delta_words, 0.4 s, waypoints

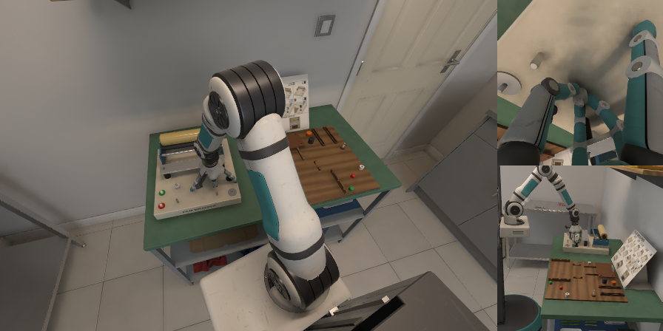R -152 752 542, -4 99 16, -22 -17 96, 16, tips 0 -15 145, 100 -32 140, 9 13 146, -10 14 146, -89 -29 145. Base. Camera 819, 0 77 64, 100 0 0

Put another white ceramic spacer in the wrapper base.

R near 1 tipaway 0 close 1t500499500i500500500m500501500r499500500l499500500 B500500500
